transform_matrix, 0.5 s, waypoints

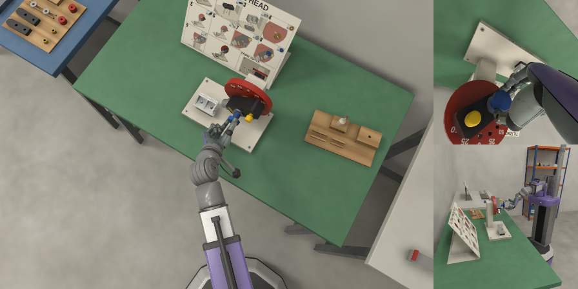R 746 130 214, 90 -43 -1, 15 32 -94, 34, tips 14 21 122, 24 70 123, 6 70 122, -8 29 64, -17 31 56. Base. Camera 391 129 1201, 27 4 -96, 11 -99 -1
matrix: -0.403 0.145 0.903 0.746 -0.844 0.323 -0.429 0.130 -0.354 -0.935 -0.008 0.214; gripper: 0.034; thumb: 0.014 0.021 0.122; index: 0.024 0.070 0.123; middle: 0.006 0.070 0.122; ring: -0.008 0.029 0.064; little: -0.017 0.031 0.056
base: 0.000 0.000 0.000

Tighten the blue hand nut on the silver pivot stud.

matrix: -0.346 0.238 0.908 0.746 -0.746 0.517 -0.420 0.130 -0.569 -0.822 -0.001 0.213; gripper: 0.019; thumb: 0.017 0.037 0.118; index: 0.022 0.063 0.122; middle: 0.006 0.066 0.121; little: -0.017 0.031 0.057
